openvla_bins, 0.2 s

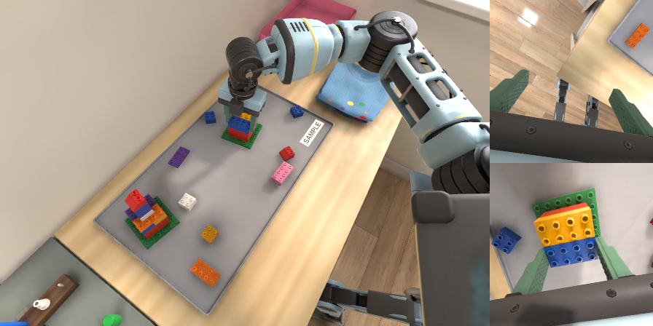R -12 -115 741, -5 50 87, 91 37 -16, 62. L -41 295 297, -4 51 86, 24 -83 50, 110. Base. Camera 1431, 4 -51 -86

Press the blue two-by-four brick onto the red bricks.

128 125 124 128 128 126 173 128 128 128 128 128 128 255 128 128 128
